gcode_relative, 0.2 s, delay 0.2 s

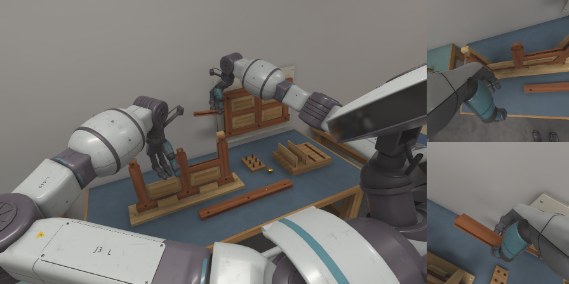R 1013 -39 1130, -22 16 -96, 98 6 -21, 27, tips 21 31 153, 33 79 155, 9 79 154. L 659 292 1091, -41 -22 -89, -80 -39 46, 57, tips 21 -19 153, 34 -97 154, 9 -97 154. Base. Camera -65 369 1610, 82 -28 -50, -37 -93 -9

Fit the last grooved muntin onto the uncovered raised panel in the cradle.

T1 G91 G1 X-31.8 Y-14.3 Z23.1 A11.4 B-3.3 C4.5 S12.6
T2 G91 G1 X-8.4 Y-9.8 Z-15.6 A-0.4 B0.5 C0.7 S57.6
